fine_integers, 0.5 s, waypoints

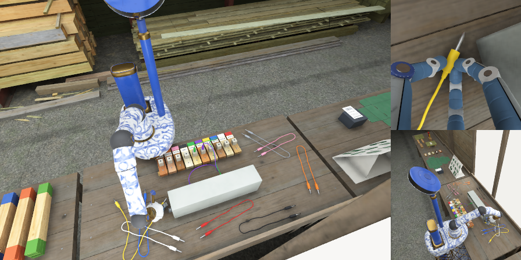R 520 17 18, -38 32 -87, 72 69 -6, 6, tips 0 -23 146, 7 1 148, -2 1 145. Base. Camera 920 101 1092, -61 18 -77, 31 95 -3
51992,1665,1842,-10471,-24211,-1991,560,0,-2258,14560,733,97,14755,-221,98,14476,0,0,0

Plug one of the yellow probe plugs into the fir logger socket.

55576,-4859,11105,-12073,-23582,-3378,1326,0,-692,13892,-1667,-981,13063,1631,-887,13127,3,-6,-2
